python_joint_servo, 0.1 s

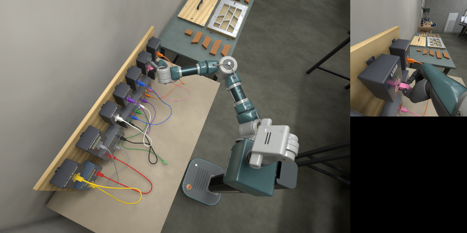R joints 110 47 -112 84 -126 88 -35, 687 -364 319, 58 -6 -81, -9 -100 1, 2, tips 16 35 124, 16 58 126, 7 46 63, -11 44 55, -22 42 50. Torso joints 769. Base. Camera 378 265 1211, 7 -40 -91, -93 -37 9
arm.servo_j([1.920, 0.826, -1.954, 1.466, -2.197, 1.528, -0.619])
arm.gripper.move(0.002)
arm.move_thumb(0.016, 0.035, 0.124)
arm.move_index(0.016, 0.058, 0.126)
arm.move_middle(0.007, 0.046, 0.063)
arm.move_ring(-0.011, 0.044, 0.055)
arm.move_little(-0.022, 0.042, 0.050)
torso.move(0.769)
base.move(0.000, 0.000, 0.000)

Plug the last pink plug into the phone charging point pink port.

arm.servo_j([1.909, 0.817, -1.953, 1.456, -2.209, 1.510, -0.610])
arm.gripper.move(0.000)
arm.move_thumb(0.018, 0.057, 0.115)
arm.move_index(0.021, 0.033, 0.115)
arm.move_ring(-0.010, 0.043, 0.055)
